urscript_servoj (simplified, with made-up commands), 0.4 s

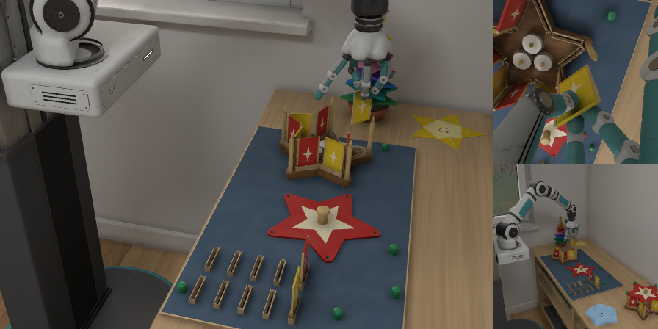R joints -23 43 84 -2 51 71, 642 240 964, 5 -1 -100, 69 -72 4, 4, tips 0 -9 147, 102 -33 138, 7 8 147, -7 8 146, -102 -34 138. Torso joints 725. Base. Camera 691 -1012 1561, -21 81 -54, 97 25 0
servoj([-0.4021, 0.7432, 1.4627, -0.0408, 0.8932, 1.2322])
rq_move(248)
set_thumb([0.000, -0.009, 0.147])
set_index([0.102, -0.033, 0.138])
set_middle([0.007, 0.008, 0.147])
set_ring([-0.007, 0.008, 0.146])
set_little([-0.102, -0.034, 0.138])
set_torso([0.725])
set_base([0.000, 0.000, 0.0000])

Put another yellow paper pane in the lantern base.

servoj([-0.4027, 0.8169, 1.4823, -0.0479, 0.7899, 1.2318])
rq_move(255)
set_thumb([0.000, -0.006, 0.145])
set_index([0.106, -0.035, 0.134])
set_middle([0.004, 0.005, 0.145])
set_ring([-0.004, 0.006, 0.145])
set_little([-0.102, -0.033, 0.138])
